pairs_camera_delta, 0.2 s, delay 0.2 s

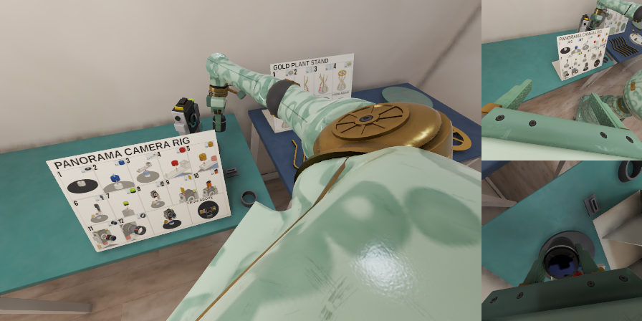R -87 -145 753, -7 79 61, -1 61 -79, 51. L -540 189 116, 23 -15 96, 94 27 -19, 110. Base. Head -54 50. Camera 621, 0 -64 -77

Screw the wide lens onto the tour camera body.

R: position x=-14 y=-21 z=-35 rotation rx=-4.4 ry=-9.6 rz=+15.5 grip=-10 | L: position x=+0 y=+0 z=+0 | base forward=+0 left=+0 turn_left=+0.0
